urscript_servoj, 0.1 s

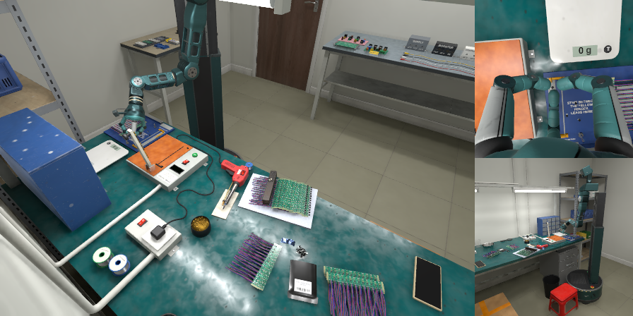R joints 66 8 88 47 -68 90, 341 -373 837, 22 -31 -92, -97 -18 -17, 12, tips 0 -15 136, 12 7 136, -12 7 136. Torso joints 748. Base. Camera 1396 -67 1560, -74 14 -66, 19 98 0
servoj([1.1476, 0.1340, 1.5291, 0.8126, -1.1782, 1.5772])
rq_move(234)
set_thumb([0.000, -0.015, 0.136])
set_index([0.012, 0.007, 0.136])
set_middle([-0.012, 0.007, 0.136])
set_torso([0.748])
set_base([0.000, 0.000, 0.0000])

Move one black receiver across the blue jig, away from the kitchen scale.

servoj([1.1443, 0.1446, 1.5238, 0.7948, -1.2040, 1.5959])
set_thumb([0.000, -0.014, 0.136])
set_index([0.013, 0.007, 0.137])
set_middle([-0.013, 0.007, 0.136])
set_base([0.000, 0.000, 0.0001])
